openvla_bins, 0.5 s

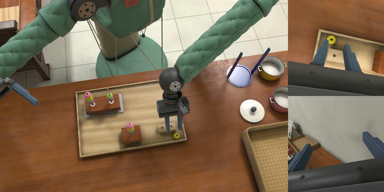R -289 54 592, 83 54 -17, -55 70 -46, 110. L 113 119 1018, 10 83 56, -99 15 -6, 33. Camera 1048, -1 -40 -91

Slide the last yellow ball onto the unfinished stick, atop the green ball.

128 128 128 128 128 128 255 137 137 130 130 127 126 77
